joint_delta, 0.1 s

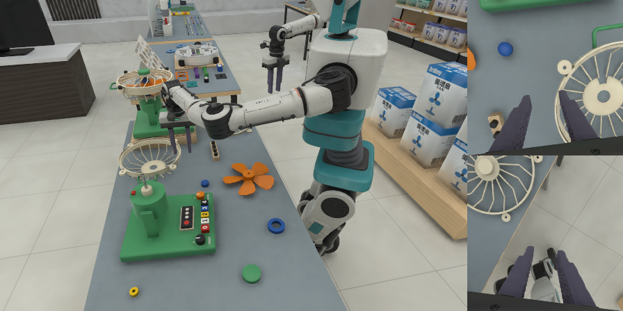R joints 116 69 -115 127 -83 84 -90, 352 -285 211, 0 0 -100, -55 -83 0, 38. L joints 75 29 -76 66 75 -90 156, 579 221 118, 0 0 -100, 85 52 0, 46. Torso joints 387. Base. Camera 4 982 756, 34 -74 -59, -92 -40 -2

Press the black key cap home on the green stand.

R500500500500500500501500 L481617494647518504528500 B500500500
